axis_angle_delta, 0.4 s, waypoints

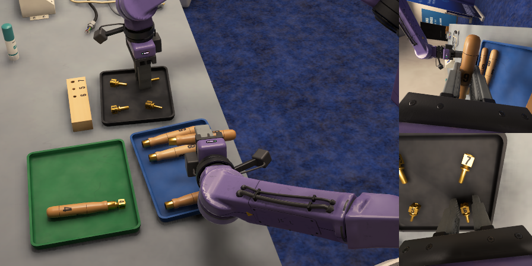R 517 -567 17, 0 0 -100, -11 -99 0, 26. L 517 -224 115, -25 -94 -24, 7 24 -97, 21. Camera 901 636 976, -30 -68 -67, -91 41 -1

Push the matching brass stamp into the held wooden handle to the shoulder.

right position: -0.1 0.0 0.0; gripper: 0.4
left position: 0.0 0.0 0.0; gripper: 0.0
